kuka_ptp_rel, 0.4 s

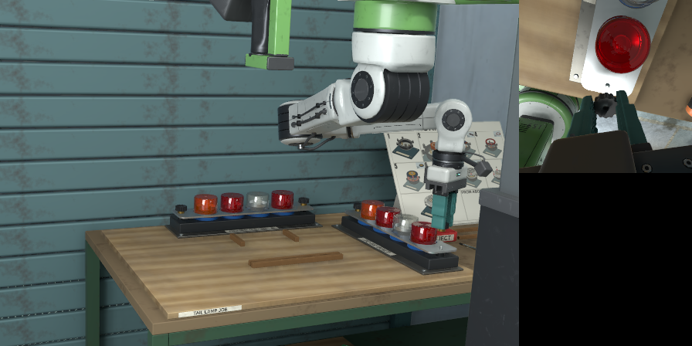R joints -4 73 94 132 -75 -99 -153, 465 -257 119, 0 0 -100, 43 -91 0, 26. Torso joints 482. Base. Camera -745 737 511, 89 -41 -20, -41 -91 5

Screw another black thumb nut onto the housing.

PTP_REL {A1 0.16, A2 -0.03, A3 0.07, A4 -0.08, A5 0.25, A6 -0.06, A7 -0.25}
GRIP(14.7)
